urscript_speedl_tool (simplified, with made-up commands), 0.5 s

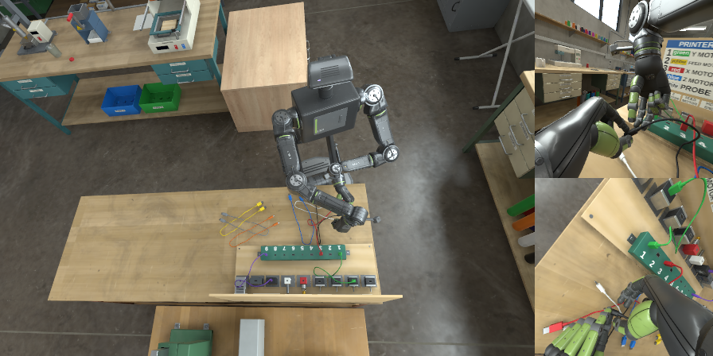R 154 1384 441, -19 68 70, -27 65 -71, 25, tips 15 27 125, 23 66 125, 6 67 125, -10 40 66, -21 39 59. L 163 1403 469, -29 57 -77, -77 33 54, 0, tips 15 -35 124, 16 -55 125, 7 -45 63, -10 -43 56, -22 -42 51. Base. Camera 1492, -13 89 44, 99 15 0

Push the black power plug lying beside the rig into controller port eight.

right: speedl(in_tool([0.009, 0.000, 0.035, -0.06, 0.01, 0.09]), a=5)
right: rq_move(189)
right: set_thumb([0.000, 0.000, 0.000])
right: set_index([0.000, 0.000, 0.000])
right: set_middle([0.000, 0.000, 0.000])
right: set_ring([0.000, 0.000, 0.000])
right: set_little([0.000, 0.000, 0.000])
left: speedl(in_tool([0.000, 0.000, 0.000, 0.00, 0.00, 0.00]), a=5)
left: rq_move(255)
left: set_thumb([0.000, 0.000, 0.000])
left: set_index([0.000, 0.000, 0.000])
left: set_middle([0.000, 0.000, 0.000])
left: set_ring([0.000, 0.000, 0.000])
left: set_little([0.000, 0.000, 0.000])
set_base([0.000, 0.000, 0.000])
